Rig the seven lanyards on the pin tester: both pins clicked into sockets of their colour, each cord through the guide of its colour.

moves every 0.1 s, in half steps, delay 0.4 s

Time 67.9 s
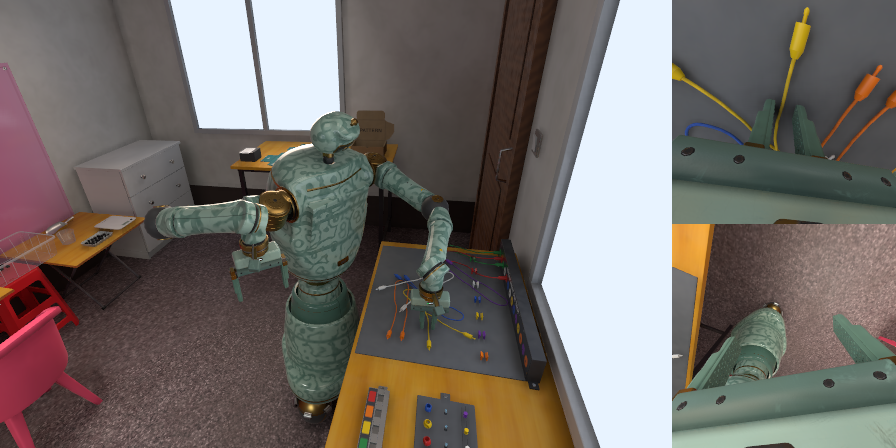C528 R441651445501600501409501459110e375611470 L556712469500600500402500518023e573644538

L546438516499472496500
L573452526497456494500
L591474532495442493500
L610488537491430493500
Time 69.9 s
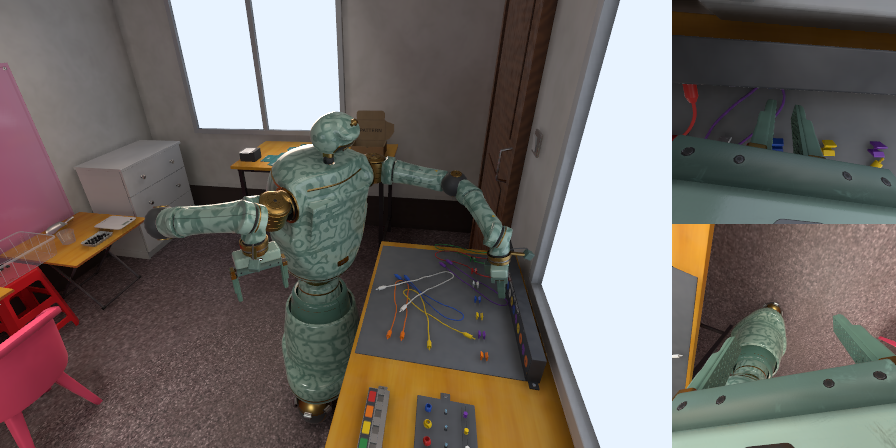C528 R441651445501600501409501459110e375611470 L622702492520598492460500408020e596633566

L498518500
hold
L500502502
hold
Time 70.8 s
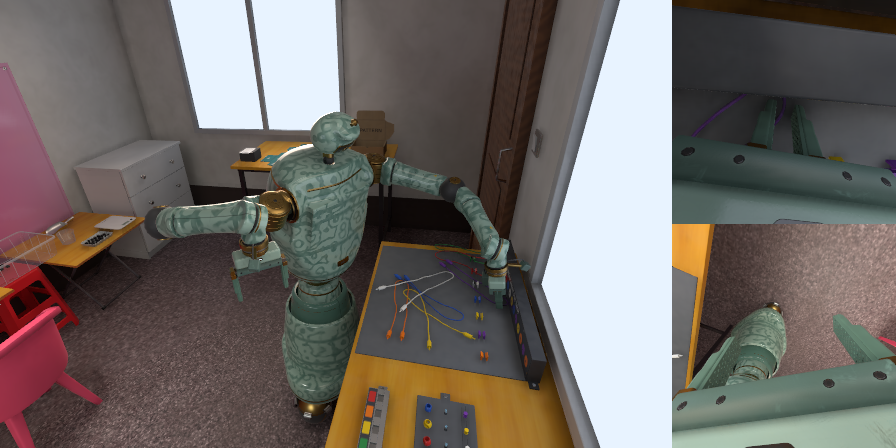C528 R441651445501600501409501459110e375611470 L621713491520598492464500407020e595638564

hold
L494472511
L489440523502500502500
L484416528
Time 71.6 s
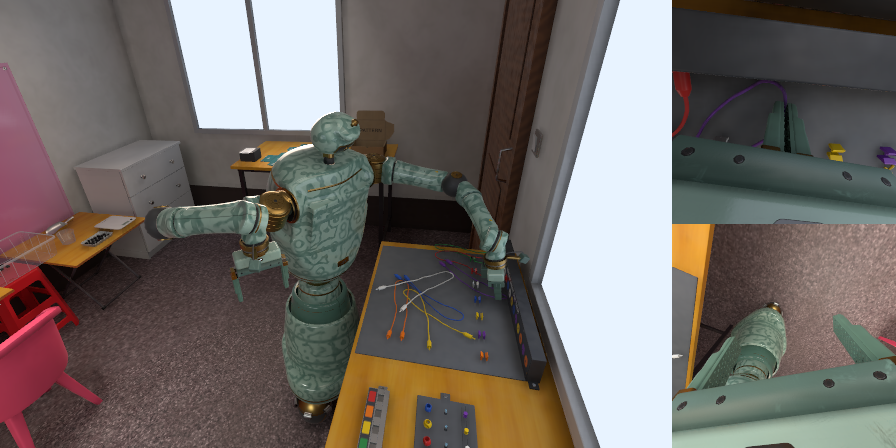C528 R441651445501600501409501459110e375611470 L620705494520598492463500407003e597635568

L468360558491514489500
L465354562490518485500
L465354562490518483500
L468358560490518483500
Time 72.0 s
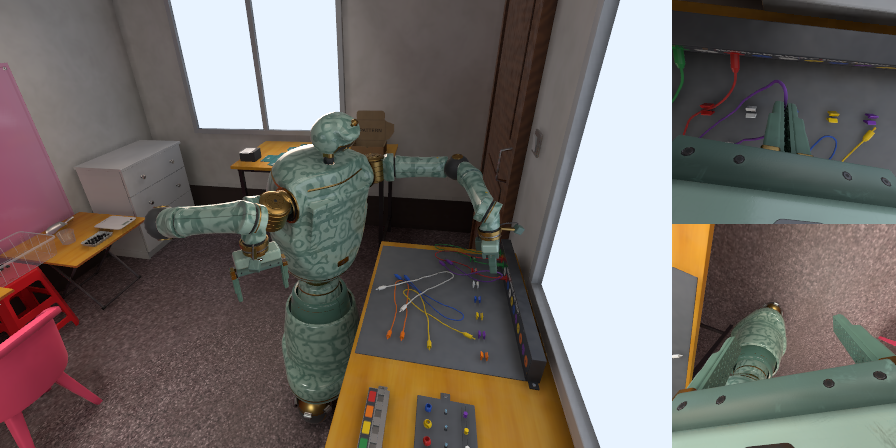C528 R441651445501600501409501459110e375611470 L615682503521597490461499408003e601622579

L470372555492518483500
L476394545494516485500
L481418536496512487500
L489452521
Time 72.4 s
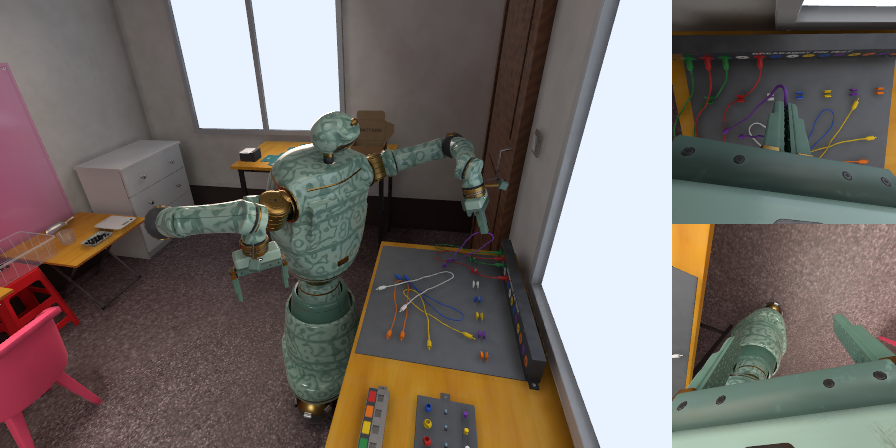C528 R441651445501600501409501459110e375611470 L608651515531593479450497414003e601607597

hold
hold
L500498500
hold
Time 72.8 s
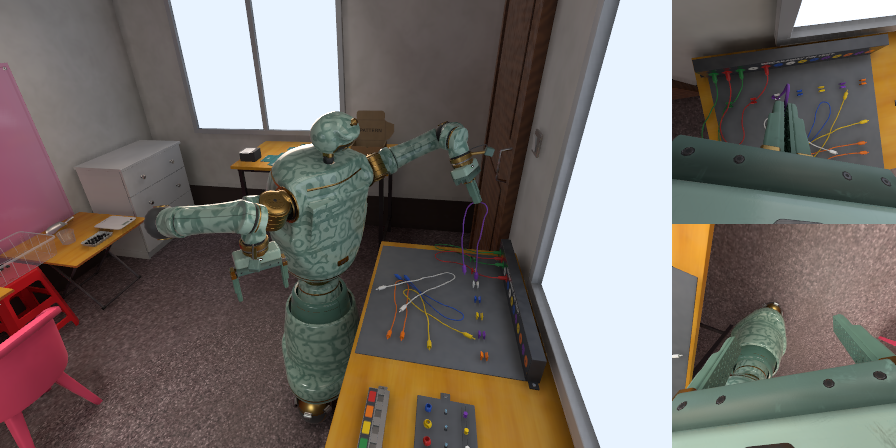C528 R441651445501600501409501459110e375611470 L603631524538588471441499419003e597600609

hold
hold
B503495500
B509486501
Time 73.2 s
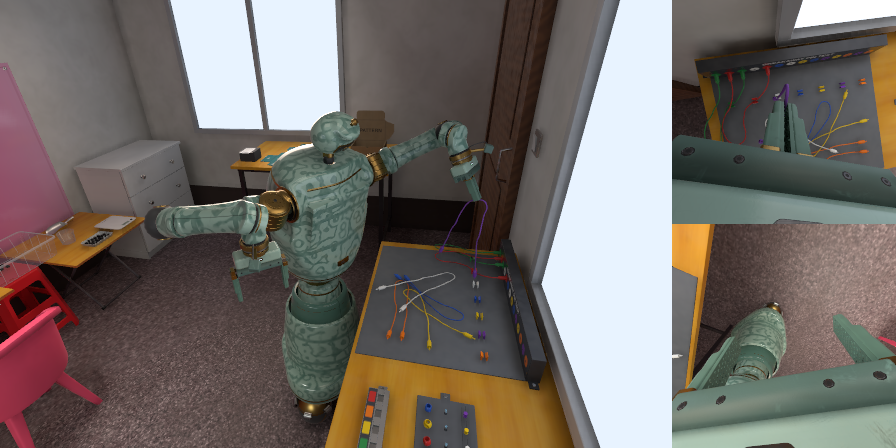C528 R441651445501600501409501459110e375611470 L603630525538588472441499419003e597599610

L498500498500500498500 B515477502
L497500494 B520468503
B523462503
B524460503
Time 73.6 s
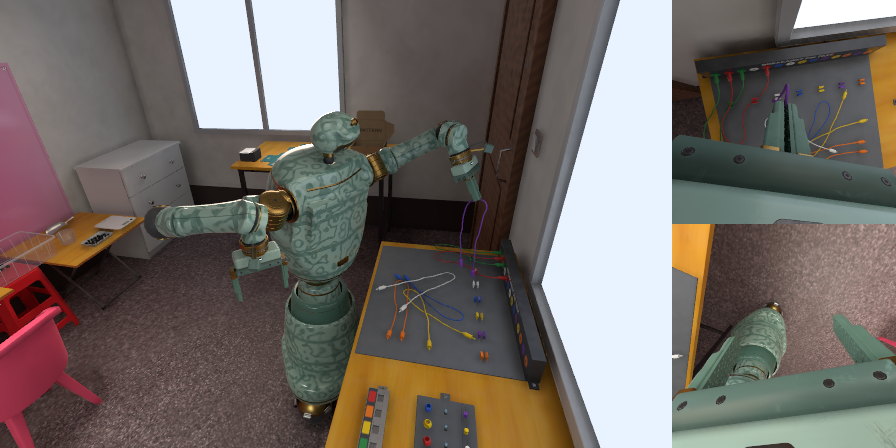C528 R441651444501600500409501459110e375611469 L603630524538588471441499419003e597599609

B523461503
B521465503
B518471503
B512481502
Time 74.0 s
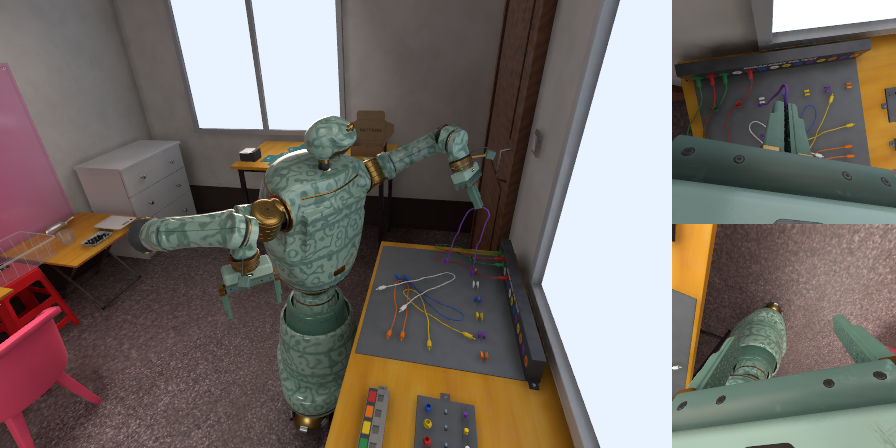C528 R438651427501600501409501459110e372611454 L599630508539588472442500419003e593599595

B506491501
hold
hold
L500500502
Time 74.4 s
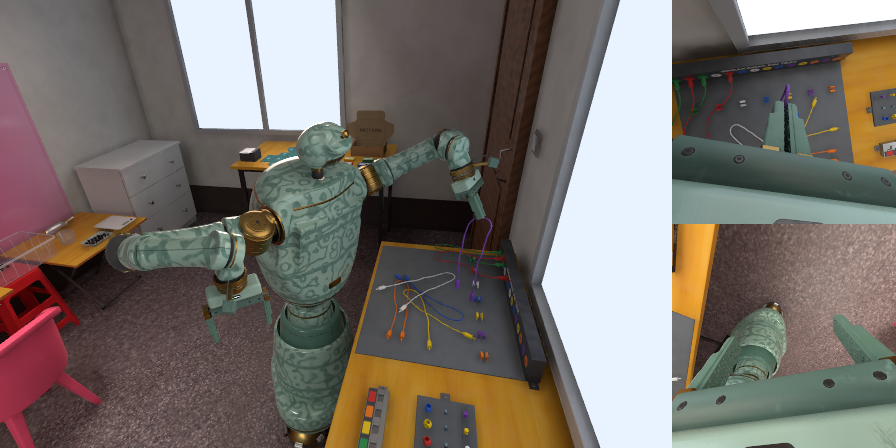C528 R435652410501600501409501458110e369611436 L596630493540588472442500418003e588599579

hold
hold
hold
hold
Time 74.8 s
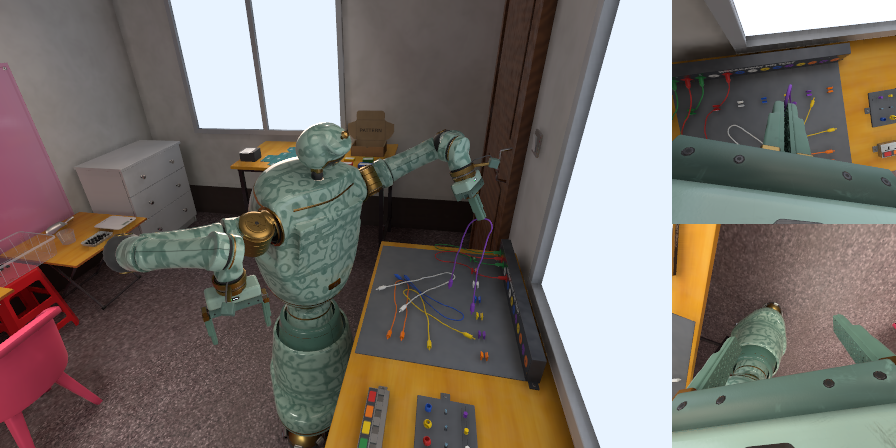C528 R435651409501600501409501458110e368611433 L596630492539588472443500418003e588599577

hold
L494502485504508499500
L488504468509518495500
L479506445513530492500
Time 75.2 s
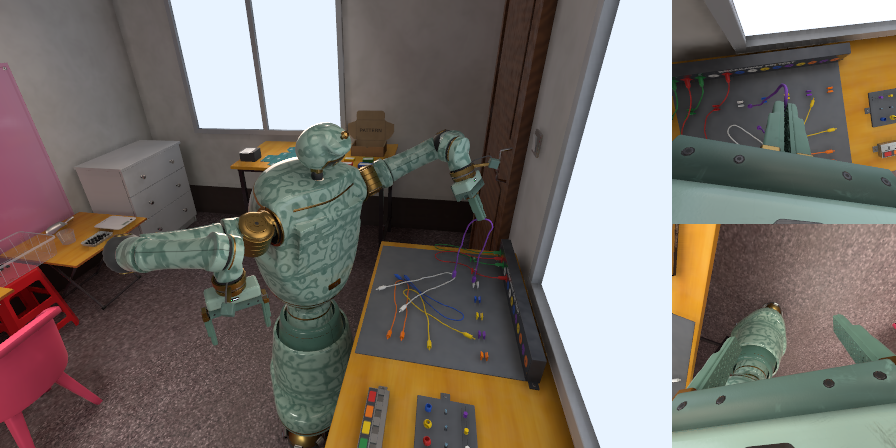C528 R435651409501600501409501458110e368611433 L596630492539588472443500418003e588599577

L472506424517540490500
L465510400524554487500
L459512382526564485500
L454514373528570484500
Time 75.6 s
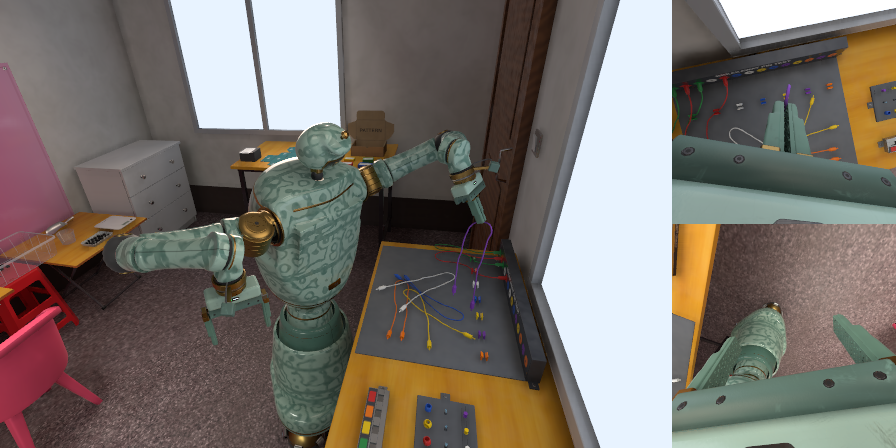C528 R435651409501600501409501458110e368611433 L594631487539588473435505424003e588598573

L453516371528570484500
L457514381524566485500
L463512396520558487500
L472508422515546490500
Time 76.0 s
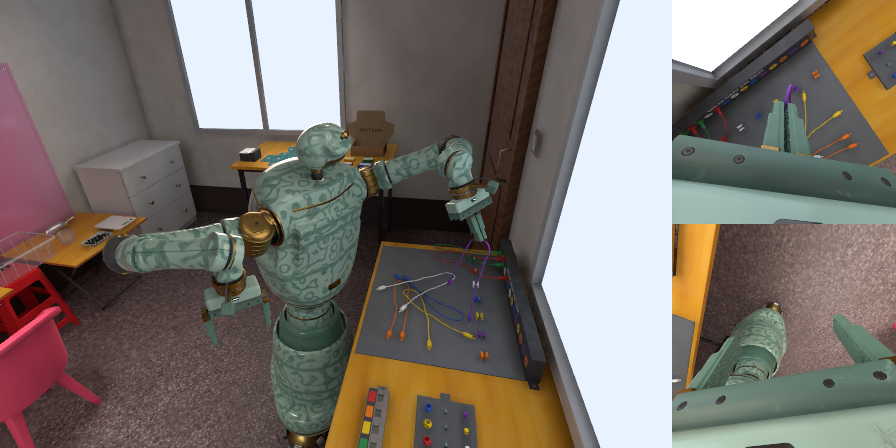C528 R435651409501600501409501458110e368611433 L586633465536590474412523459003e587597552

L477506444511534493500
L480514471508520499500
L475532491507508505500
L459564507512502516500
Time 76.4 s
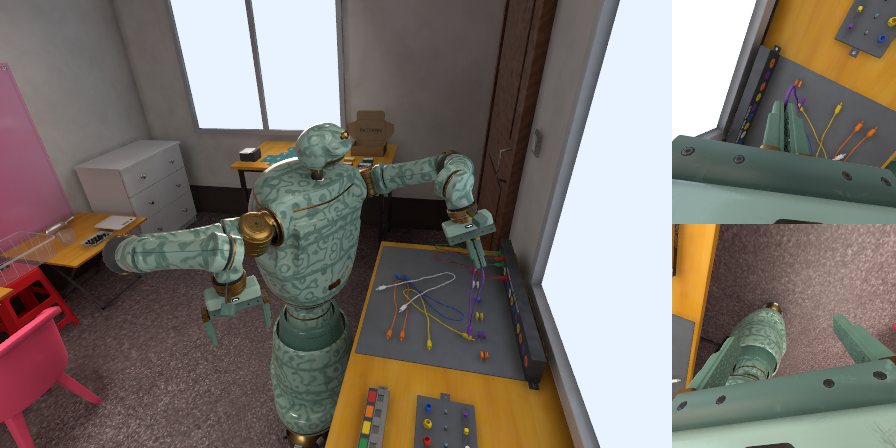C528 R435651409501600501409501458110e368611433 L578637441533591476407535507003e579601525

L437594516517500522500
L425606520519500525500
L420608522519500523500
L418606523515500520500
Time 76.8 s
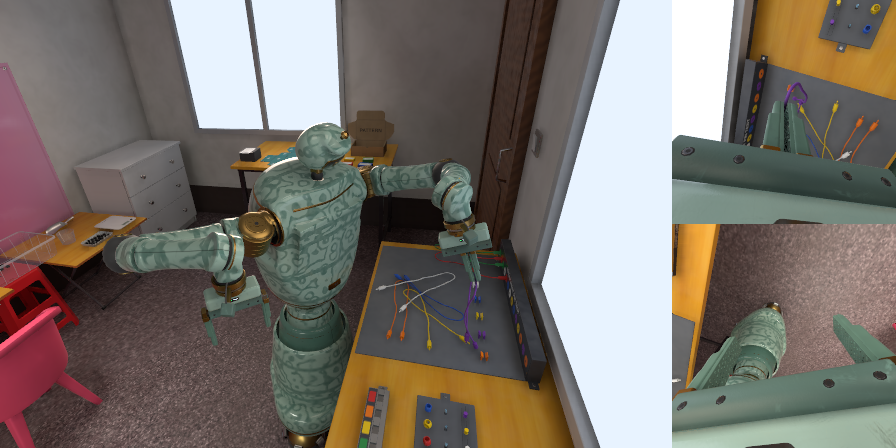C528 R435651409501600501409501458110e368611433 L572642435528593478408533521003e575604517

L412604525513500520500
L408602524512500516500
L406600524510500513500
L406592524
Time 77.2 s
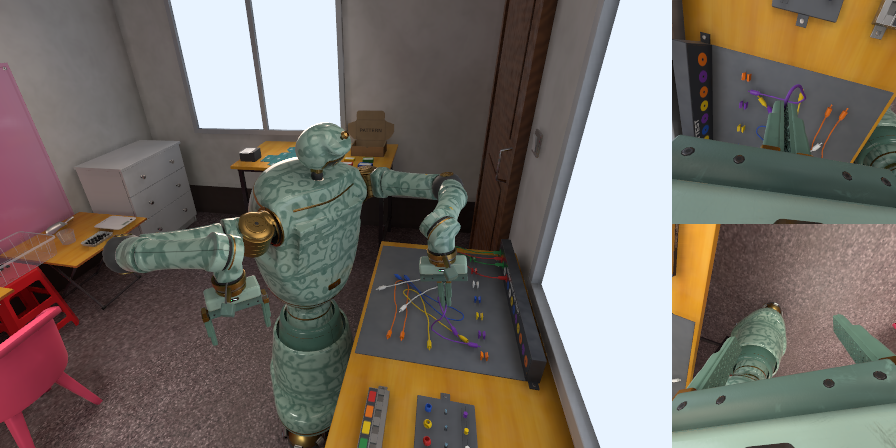C528 R435651409501600501409501458110e368611433 L556665439512599491404514524003e574614513

L406586526501500504500e475558478
L406578526
L408574524
L419562519500500500500
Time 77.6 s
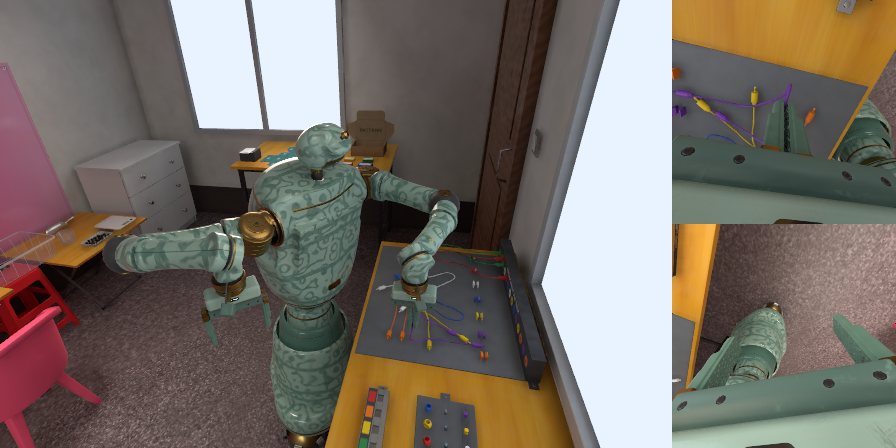C528 R435651409501600501409501458110e368611433 L536688444501600500403501525003e572626508

L433550517
L452536514
L464526509
L481514506
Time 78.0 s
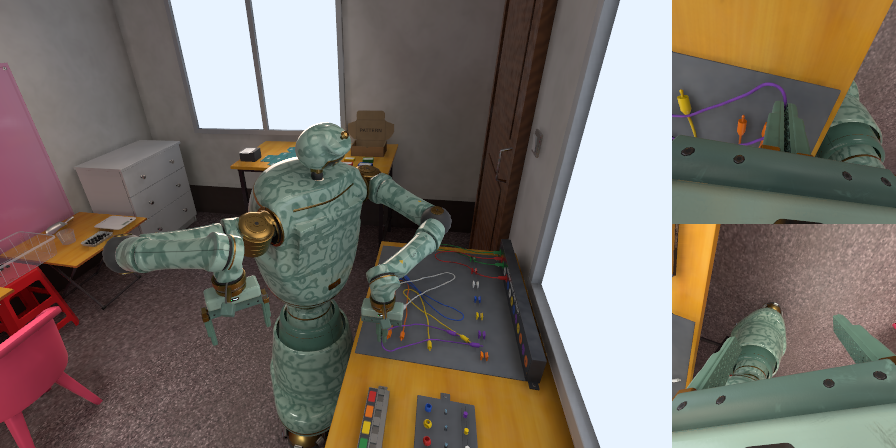C528 R435651409501600501409501458110e368611433 L516705449500600500403500525003e565637503

hold
hold
hold
hold
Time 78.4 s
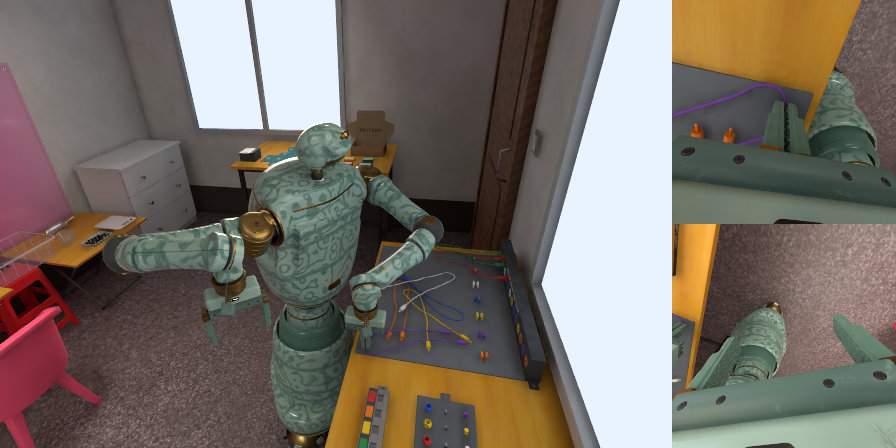C528 R435651409501600501409501458110e368611433 L506712451500600500403500525003e559643500

hold
L500500502
hold
hold
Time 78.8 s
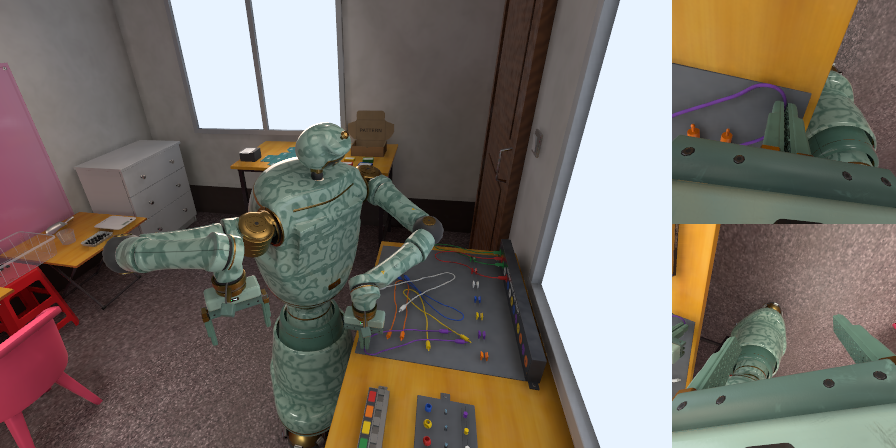C528 R435651409501600501409501458110e368611433 L506712451500600500403500525003e559643500

hold
hold
L493490477500486500500
L484482453500470500500
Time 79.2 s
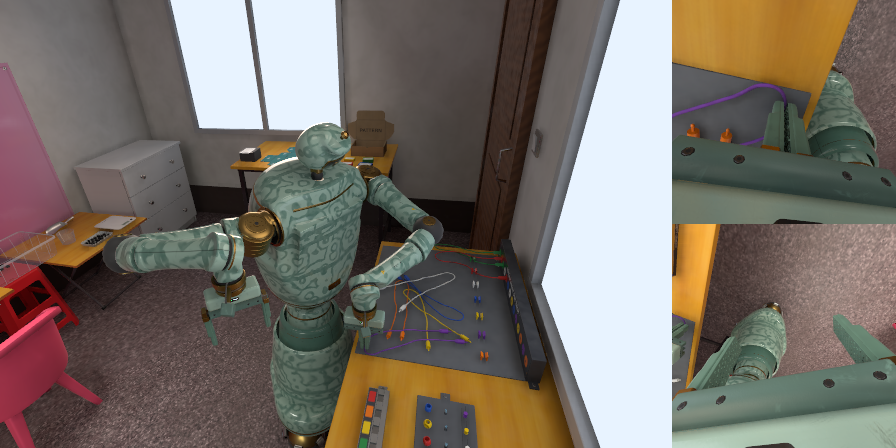C528 R435651409501600501409501458110e368611433 L506712451500600500403500525003e559643500

L481486443500464500500
L483500445500468500500
L486510454498472500500
L487516464498476500500
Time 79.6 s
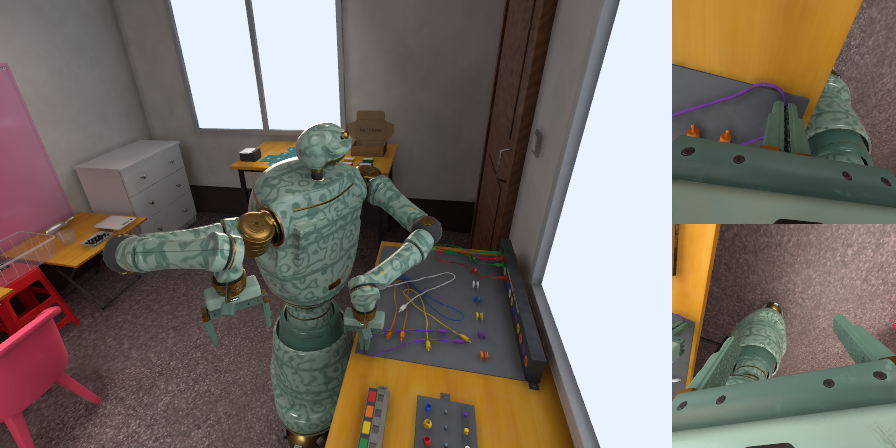C528 R435651409501600501409501458110e368611433 L505711448500600500402500518003e558642499

L493512479498484500500
hold
hold
hold
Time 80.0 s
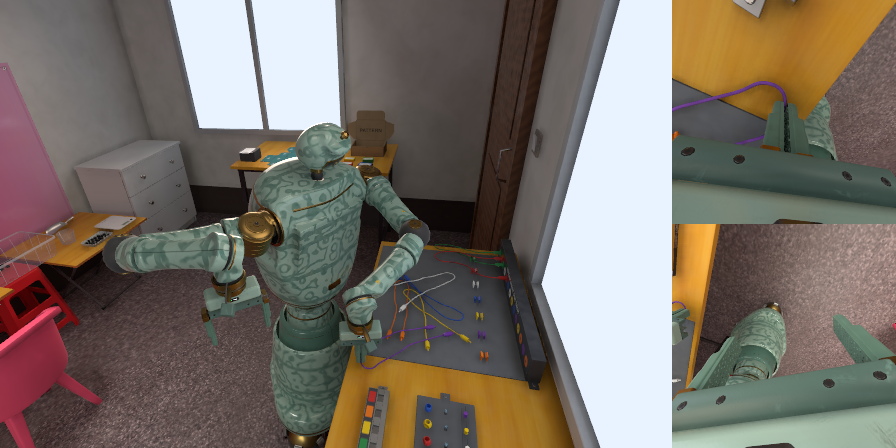C528 R435651409501600501409501458110e368611433 L502712437500600501400500494003e547642493

L500498500
hold
hold
hold
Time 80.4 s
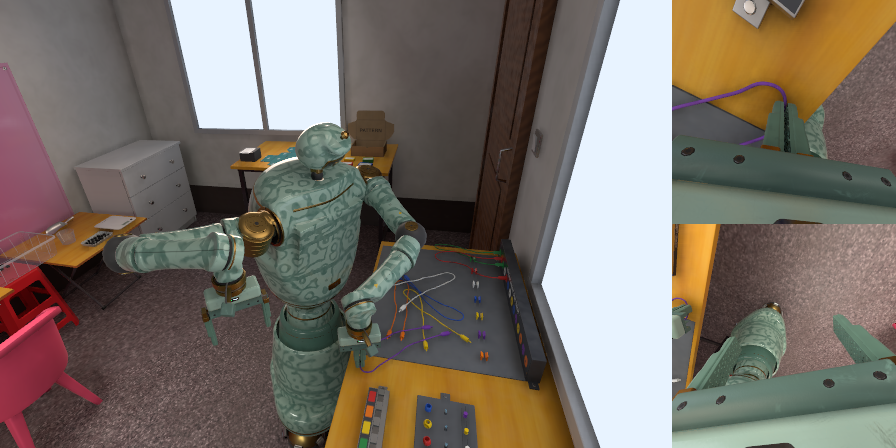C528 R435651409501600501409501458110e368611433 L501713435500600500401500490003e545643492

hold
hold
hold
L500500500500500500520
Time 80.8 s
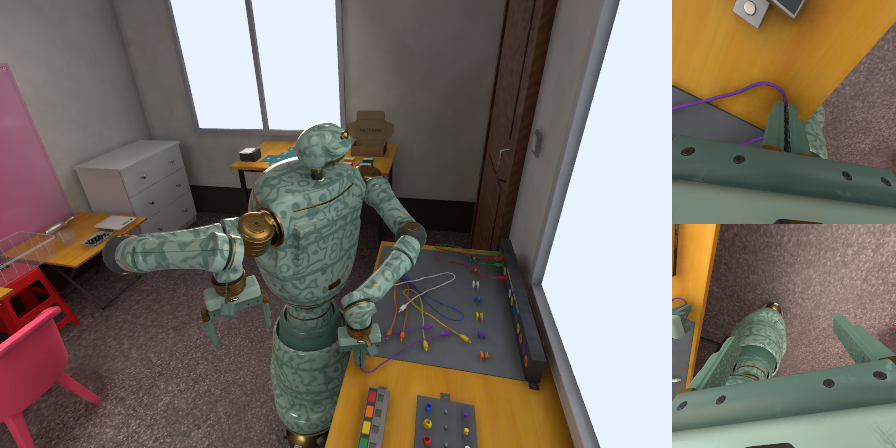C528 R435651409501600501409501458110e368611433 L501713435500600500401500490003e545643492

hold
hold
L500498502
hold
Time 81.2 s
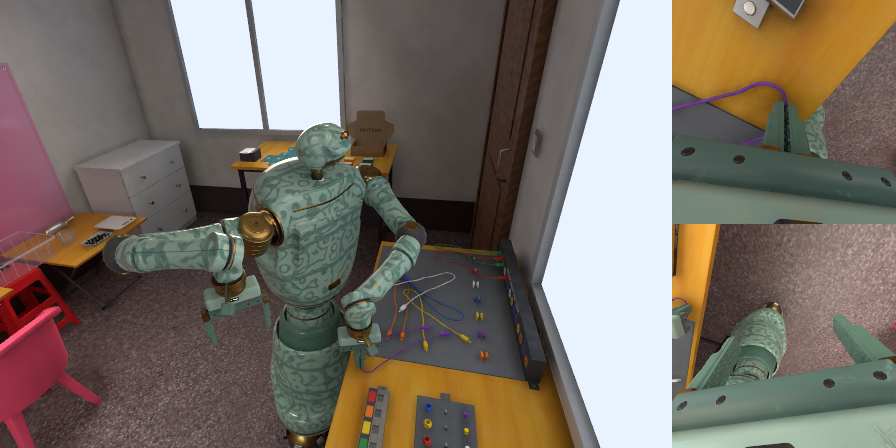C528 R435651409501600501409501458110e368611433 L501713435500600500401500490003e545643492

L500488500
L500476502500502500503
L511454520500510500500
L529438540500518500500
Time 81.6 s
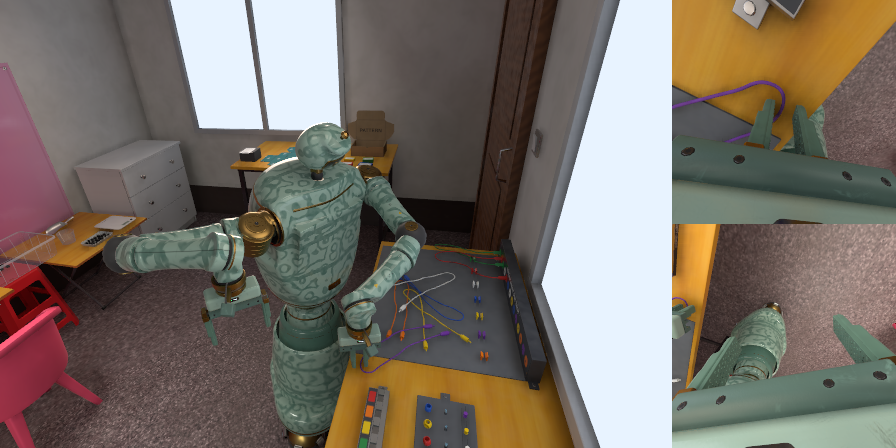C528 R435651409501600501409501458110e368611433 L501713435500600500401500490023e544643492

L546450561500528500500
L556474576500538500500
L568490592502546500500
L579494605502552500500
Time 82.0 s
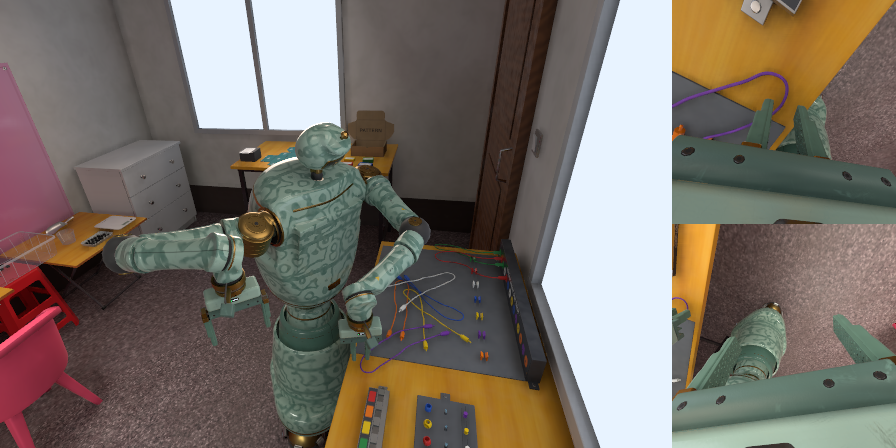C528 R435651409501600501409501458110e368611433 L503706438500600500400500495026e547639493

L583496616502556500500e598510600
L583498616502554500500e586514608
L578498609502548498500e572510611
L570502598502540498500
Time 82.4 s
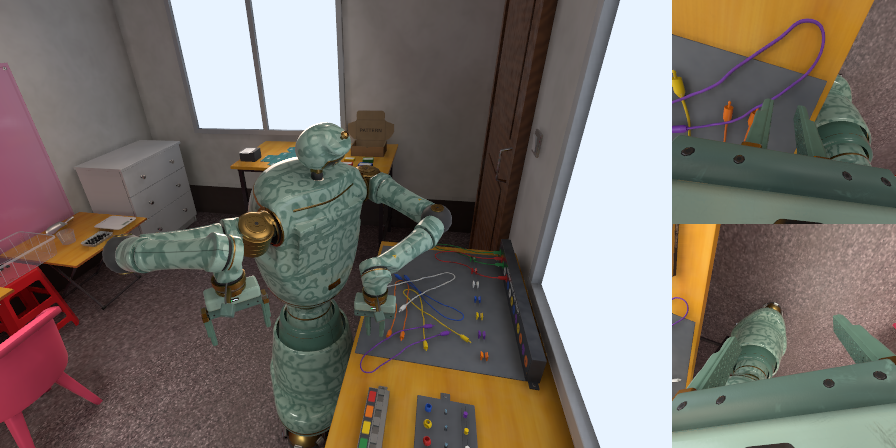C528 R435651409501600501409501458110e368611433 L516700455500600499403500524026e565635503

L559510585502532500500
L549520571502524500500
L531516542
L510506515502504498500
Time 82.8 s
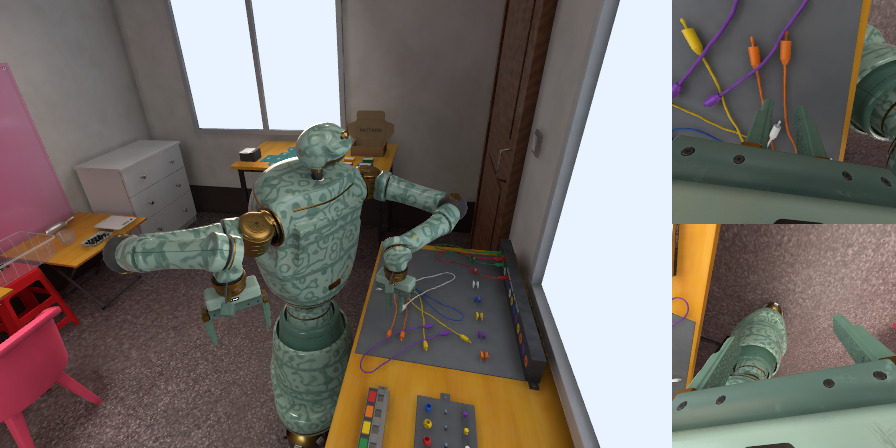C528 R435651409501600501409501458110e368611433 L533700478500600499418501558026e584637526

hold
L500500500
L500502502500500500494
L497518506502502500500
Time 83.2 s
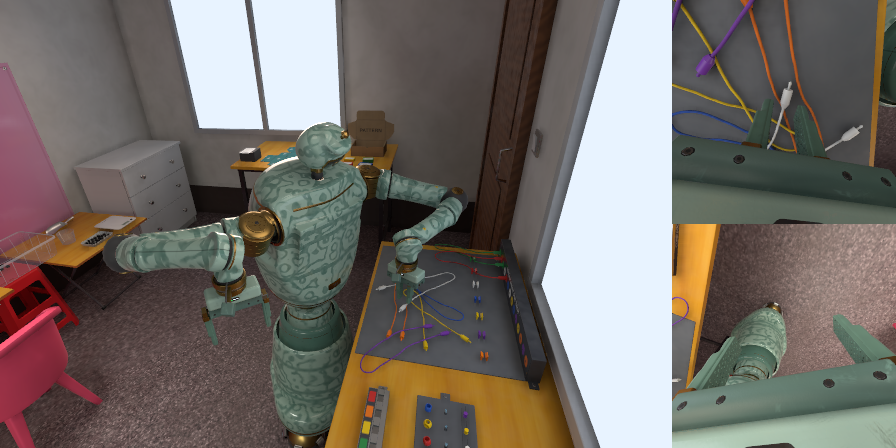C528 R435651409501600501409501458110e368611433 L542702490500600499427501568026e591640544

L493534509502504500500
L495528507
hold
hold
